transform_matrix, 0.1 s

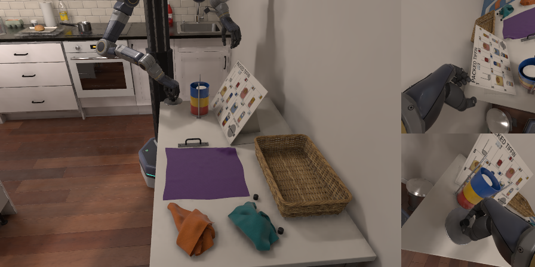R 418 -104 929, 1 3 -100, 48 88 4, 7, tips 16 31 124, 15 62 125, 7 45 63, -10 41 56, -22 41 51. L 423 227 1180, 0 0 -100, -97 -25 0, 42, tips 15 -18 124, 21 -76 125, 4 -76 125, -12 -77 121, -28 -78 109. Base. Camera 1719 -556 1604, -75 36 -55, 43 90 0
right matrix: -0.877 0.481 0.014 0.418 0.481 0.876 0.033 -0.104 0.003 0.036 -0.999 0.929; gripper: 0.007; thumb: 0.016 0.031 0.124; index: 0.015 0.062 0.125; middle: 0.007 0.045 0.063; ring: -0.010 0.041 0.056; little: -0.022 0.041 0.051
left matrix: 0.251 -0.968 -0.001 0.423 -0.968 -0.251 -0.002 0.227 0.001 0.002 -1.000 1.180; gripper: 0.042; thumb: 0.015 -0.018 0.124; index: 0.021 -0.076 0.125; middle: 0.004 -0.076 0.125; ring: -0.012 -0.077 0.121; little: -0.028 -0.078 0.109
base: 0.000 0.000 0.000

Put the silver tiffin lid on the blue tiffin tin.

right matrix: -0.877 0.480 0.012 0.419 0.481 0.876 0.033 -0.103 0.005 0.035 -0.999 0.967; gripper: 0.000; thumb: 0.016 0.045 0.120; index: 0.017 0.050 0.121; ring: -0.010 0.043 0.055; little: -0.021 0.041 0.051
left matrix: 0.251 -0.968 -0.002 0.423 -0.968 -0.251 -0.002 0.227 0.001 0.002 -1.000 1.180; thumb: 0.015 -0.019 0.124; index: 0.021 -0.075 0.125
